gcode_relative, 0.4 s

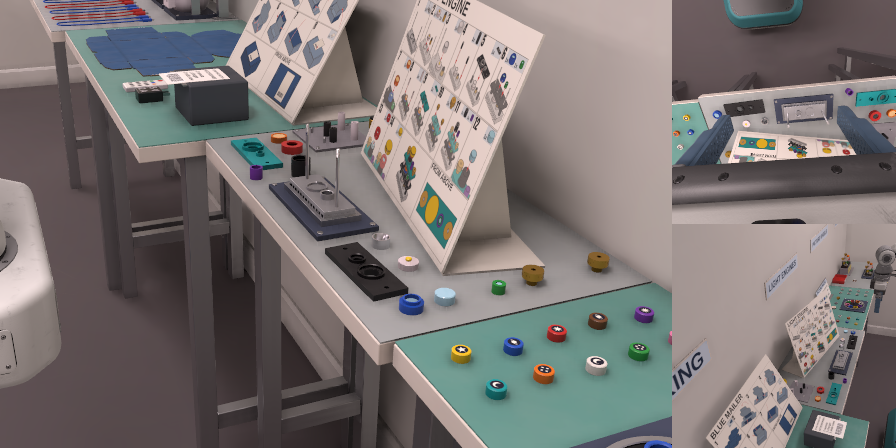R 405 94 336, 0 0 -100, 0 100 0, 110. Base. Camera 139 -846 481, 36 83 -42, 92 -39 2

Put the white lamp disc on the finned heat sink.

M100 (base) 79.0 2.1 10.7
